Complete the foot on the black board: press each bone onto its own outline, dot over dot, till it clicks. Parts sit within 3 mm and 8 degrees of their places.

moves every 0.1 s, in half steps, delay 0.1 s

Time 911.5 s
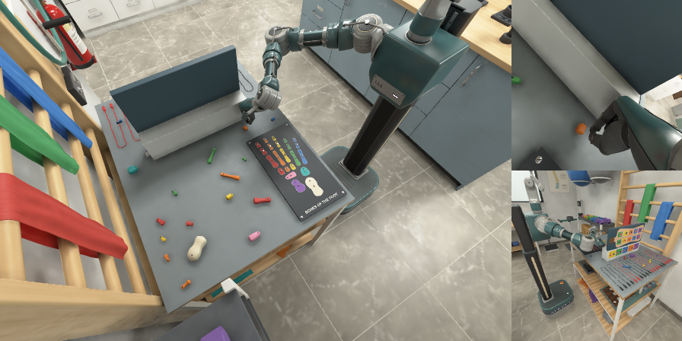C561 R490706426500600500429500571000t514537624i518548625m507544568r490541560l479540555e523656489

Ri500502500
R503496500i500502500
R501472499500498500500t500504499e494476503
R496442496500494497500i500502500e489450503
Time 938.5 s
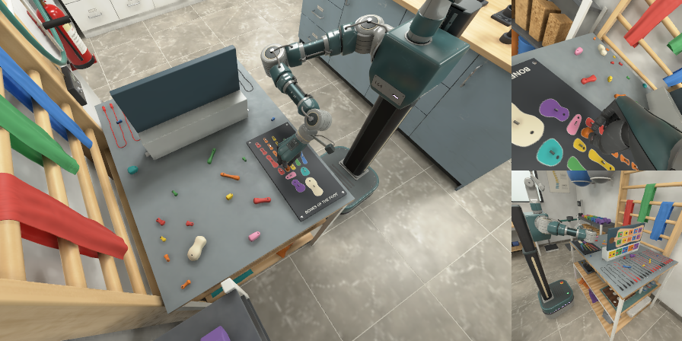C561 R529706371498600504414500449000t515537624i516555626m506544574r490540566l478539560e518655458

Rt500505500
R504502499t500502499i500496499
R503506500t501507497i501491497m500500499r500500499l501500499
R503514500t501506498i501492498m500500497r500500497l501500497e500498500
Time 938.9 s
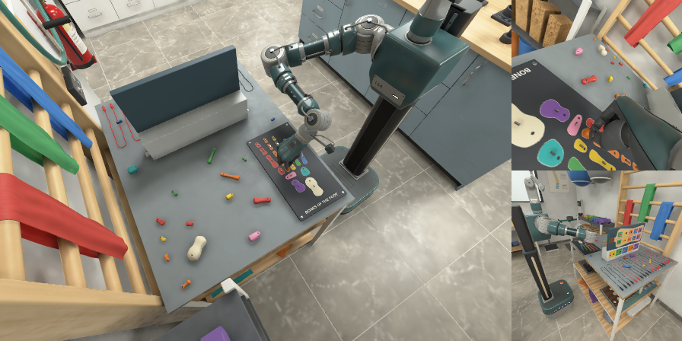C561 R530707371498600504414500449000t515540625i517552626m506544574r490540566l478539560e518655458

R503524500t501507498i501492497
R501532501t501512496i502488495m500500497r500500497l501500497
R503540503t501508498i501495498m500500497r500500497l500500497
R503542503m500500497r500501498l500501498
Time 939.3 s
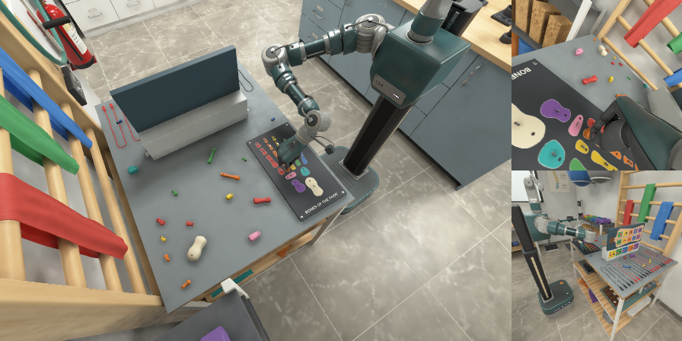C561 R530708370497600503414499449000t514540624i517549625m506544571r490540562l479539556e518655458

Rt502509498i501495498
Rt503512496i502488495m500500498r500501499l500501499
Rt502509498i501491497
hold
R501530504
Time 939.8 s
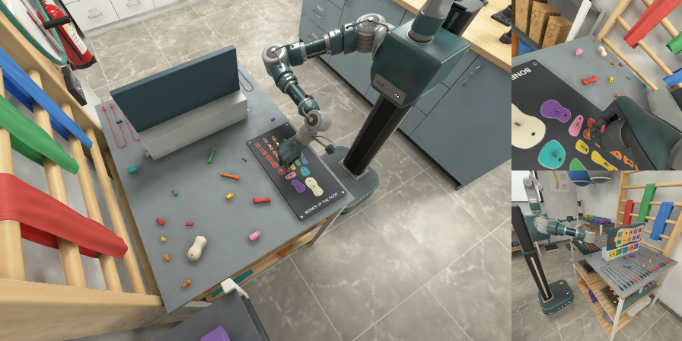C561 R530708370496600502414498449000t513540624i517550625m507544567r490541560l479540554e518655458

R501510504
R487486504501494499500t503506498i501494498m500500501r500500501l500500501
R465460501500482500500t503499499i500502500m500500504r500500502l500500502
R432450500499472499500t502491500i498512501m500500506r500498503l500500503
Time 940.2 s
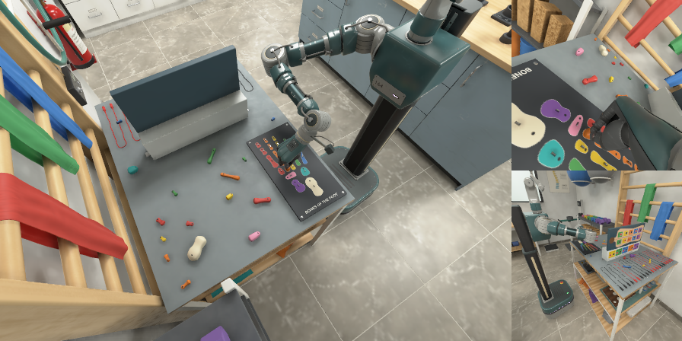C561 R529707370498600504415500447000t513540625i517549625m507544567r490541560l478540554e518655459

R401462497499464499500t502489500i498518501m500500506r500498504l500500503e494462557
R380482495497458500500i498514500r500499503e497466551
R373494494496456499500
R374504495496456499500r500501502l501499502
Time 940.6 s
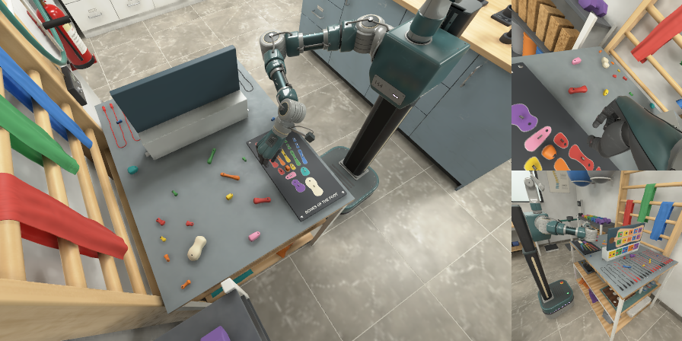C561 R509700370498600503431501427009t515530625i515564626m507544574r490539564l478540558e516647469

R376512494497458500500
R387520494497462500500
R404528494497466500500
R426530497497472500500
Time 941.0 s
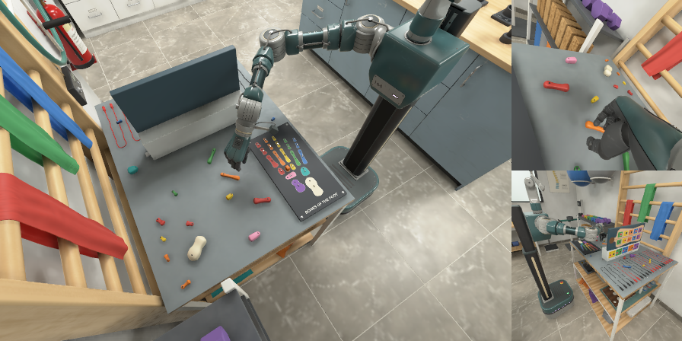C561 R482702368500600501457501410011t515528625i515565626m507544574r490540566l479539560e516646468

R451526498497480500500
R473518498500488500500
R493508499501494501500
R501500499
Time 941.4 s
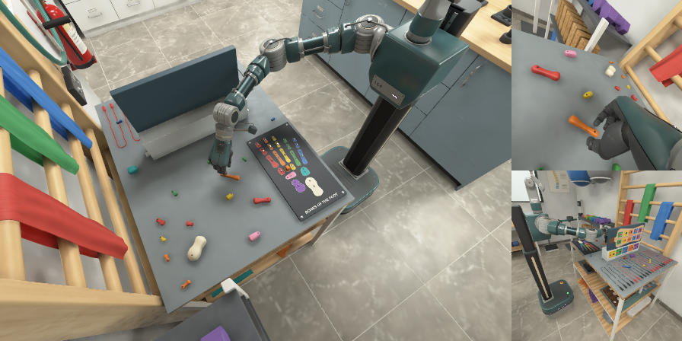C561 R470708367501600500471500404011t515528625i515565626m507544574r490540566l479539560e517651461

hold
hold
R506510489500498500500
R510522479
